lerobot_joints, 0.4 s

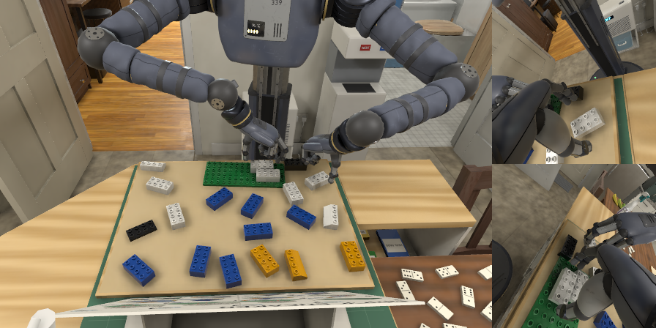R joints 76 27 -102 113 82 -42 -17, 353 42 66, 0 -1 -100, -19 98 -1, 71, tips 15 4 124, 24 90 125, 6 90 125, -10 40 66, -21 39 59. L joints 51 54 -66 107 103 -88 -90, 367 199 64, 0 0 -100, 74 67 0, 72, tips 15 -3 124, 23 -90 125, 7 -90 125, -10 -41 66, -21 -39 59. Torso joints 786. Base. Camera 1032 123 618, -75 -14 -65, -20 98 2
{"right_j1.pos": 76.5, "right_j2.pos": 27.2, "right_j3.pos": -102.4, "right_j4.pos": 112.9, "right_j5.pos": 81.9, "right_j6.pos": -42.4, "right_j7.pos": -17.3, "right_grip.pos": 74, "right_thumb_x.pos": 14.9, "right_thumb_y.pos": 3.6, "right_thumb_z.pos": 124.5, "right_index_x.pos": 23.6, "right_index_y.pos": 89.6, "right_index_z.pos": 125.1, "right_middle_x.pos": 6.4, "right_middle_y.pos": 90.0, "right_middle_z.pos": 125.2, "right_ring_x.pos": -10.1, "right_ring_y.pos": 40.0, "right_ring_z.pos": 65.6, "right_little_x.pos": -21.4, "right_little_y.pos": 39.2, "right_little_z.pos": 59.5, "left_j1.pos": 50.5, "left_j2.pos": 53.5, "left_j3.pos": -66.2, "left_j4.pos": 107.0, "left_j5.pos": 103.1, "left_j6.pos": -87.5, "left_j7.pos": -90.4, "left_grip.pos": 75, "left_thumb_x.pos": 15.2, "left_thumb_y.pos": -3.3, "left_thumb_z.pos": 124.2, "left_index_x.pos": 23.4, "left_index_y.pos": -90.1, "left_index_z.pos": 125.3, "left_middle_x.pos": 6.6, "left_middle_y.pos": -90.2, "left_middle_z.pos": 124.9, "left_ring_x.pos": -10.0, "left_ring_y.pos": -40.5, "left_ring_z.pos": 66.2, "left_little_x.pos": -20.9, "left_little_y.pos": -39.2, "left_little_z.pos": 59.1, "t1.pos": 786.3, "forward.pos": 0.0, "left.pos": 0.0, "turn_left.pos": 0.0}

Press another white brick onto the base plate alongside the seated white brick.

{"right_j1.pos": 74.9, "right_j2.pos": 27.0, "right_j3.pos": -102.9, "right_j4.pos": 112.1, "right_j5.pos": 78.8, "right_j6.pos": -41.2, "right_j7.pos": -15.2, "right_grip.pos": 74, "right_thumb_x.pos": 14.7, "right_thumb_y.pos": 3.7, "right_thumb_z.pos": 124.5, "right_index_x.pos": 23.7, "right_index_y.pos": 89.6, "right_index_z.pos": 125.0, "right_middle_x.pos": 6.4, "right_middle_y.pos": 90.7, "right_middle_z.pos": 125.3, "right_ring_x.pos": -10.1, "right_ring_y.pos": 40.0, "right_ring_z.pos": 65.7, "right_little_x.pos": -21.2, "right_little_y.pos": 39.2, "right_little_z.pos": 59.6, "left_j1.pos": 50.5, "left_j2.pos": 53.5, "left_j3.pos": -66.2, "left_j4.pos": 106.9, "left_j5.pos": 103.1, "left_j6.pos": -87.5, "left_j7.pos": -90.5, "left_grip.pos": 75, "left_thumb_x.pos": 15.4, "left_thumb_y.pos": -3.5, "left_thumb_z.pos": 124.2, "left_index_x.pos": 23.4, "left_index_y.pos": -90.5, "left_index_z.pos": 125.3, "left_middle_x.pos": 6.6, "left_middle_y.pos": -90.0, "left_middle_z.pos": 124.9, "left_ring_x.pos": -10.1, "left_ring_y.pos": -40.6, "left_ring_z.pos": 65.5, "left_little_x.pos": -20.6, "left_little_y.pos": -39.2, "left_little_z.pos": 59.1, "t1.pos": 786.3, "forward.pos": 0.0, "left.pos": 0.0, "turn_left.pos": 0.0}
